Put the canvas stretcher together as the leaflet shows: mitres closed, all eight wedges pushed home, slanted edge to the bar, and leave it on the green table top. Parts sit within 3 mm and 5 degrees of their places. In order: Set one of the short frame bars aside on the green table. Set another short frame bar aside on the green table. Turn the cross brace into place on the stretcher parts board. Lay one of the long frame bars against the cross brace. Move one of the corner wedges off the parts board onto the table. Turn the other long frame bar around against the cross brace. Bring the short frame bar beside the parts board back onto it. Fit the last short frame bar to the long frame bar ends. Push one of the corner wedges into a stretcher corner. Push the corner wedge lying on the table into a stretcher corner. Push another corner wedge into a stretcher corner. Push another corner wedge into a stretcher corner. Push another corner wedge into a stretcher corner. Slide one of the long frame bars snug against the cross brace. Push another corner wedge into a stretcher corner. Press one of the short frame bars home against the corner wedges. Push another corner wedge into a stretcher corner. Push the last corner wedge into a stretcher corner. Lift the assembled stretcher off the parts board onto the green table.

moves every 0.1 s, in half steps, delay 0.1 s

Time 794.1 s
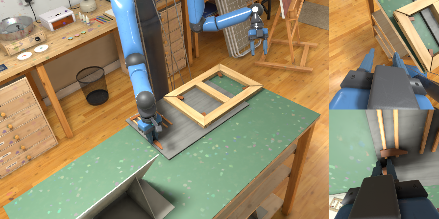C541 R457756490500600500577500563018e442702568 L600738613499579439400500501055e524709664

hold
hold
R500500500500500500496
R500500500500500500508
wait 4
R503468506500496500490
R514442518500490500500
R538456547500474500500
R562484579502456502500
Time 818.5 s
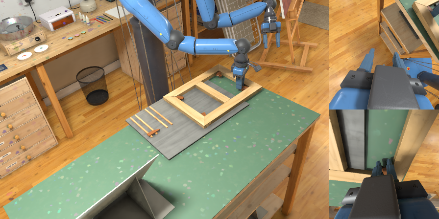C541 R567754569500600500551500586018e490689589 L621738627499579438400500502055e543707664

hold
hold
hold
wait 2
R496490501500500500503
R490480503500502500500
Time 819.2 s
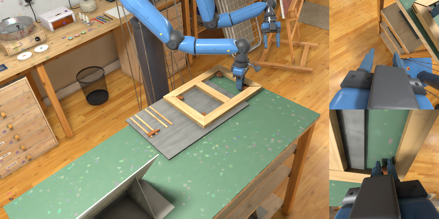C541 R567754569500600500551500586021e490689589 L621738627499579438400500502055e543707664

R476468495500520500500
R464460481500542500500
R442474464500570500500
R424492452500594500500
R414500446500606500500
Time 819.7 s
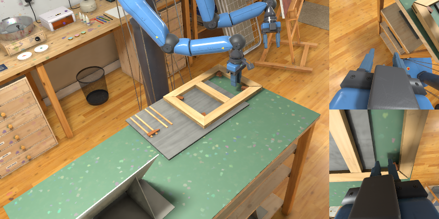C541 R559746565500600500576500565024e482694588 L621738627499579438400500502055e543707664

R415500444500606502500
R414502446502606502500
R416502447500606500500
R414500446500606502500
R414500446500606502500
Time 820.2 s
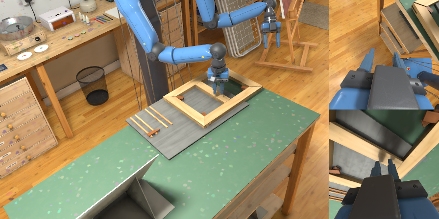C541 R535746550501600500595499469024e465702587 L621738627499579438400500502055e543707664

R416500447500606502500
R416500447500606500500
R414500446500606500500
R414500446500606502500
R416500447500606502500
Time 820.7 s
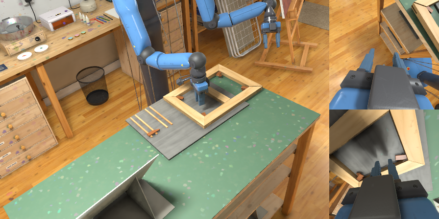C541 R511746535501600500523500403024e453706587 L621738627499579438400500502055e543707664

R416500447500606502500
R416500447500606500500
R416500447500606500500
R416500447500606502500
R416498447500606502500
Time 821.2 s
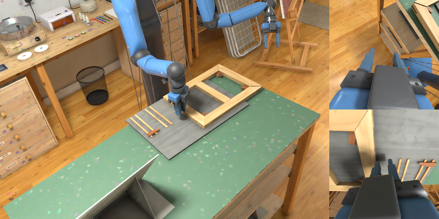C541 R488746520501600500428501431024e446706585 L621738627499579438400500502055e543707664

R416498447500604502500
R416500447500606500500
R416500447500606500500
R416502447500604502500
R418514449500602502500
